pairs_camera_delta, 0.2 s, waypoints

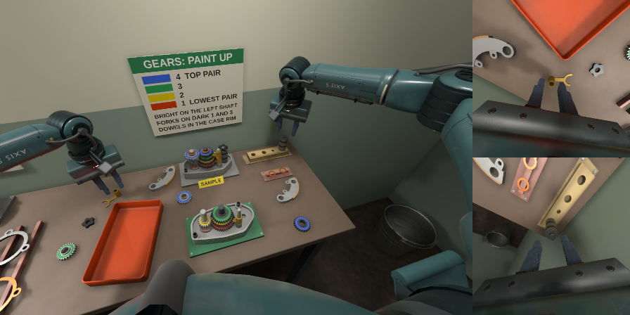R 169 -93 661, 11 56 82, -89 -31 33, 39. L -355 85 568, 1 72 69, -78 43 -45, 27. Base. Camera 497, 0 -72 -69

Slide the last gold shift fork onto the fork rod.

R: position x=+0 y=+0 z=+0 | L: position x=-1 y=+7 z=+8 rotation rx=+0.0 ry=-0.3 rz=+0.4
